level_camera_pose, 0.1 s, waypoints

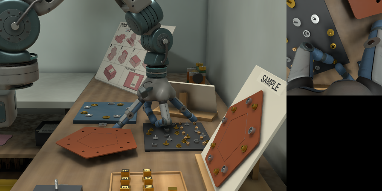R 38 363 983, 0 100 0, -37 1 93, 13, tips 0 -16 128, 125 0 137, 0 16 128, -125 0 137. Base. Camera 358, 0 26 97, 100 0 0
R509591496500600500463501593013t500500500i500500500m500500500r500500500 B500500500

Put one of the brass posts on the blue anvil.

R509591496501600500462500593013i500500501m500499500r501500501 B501500500
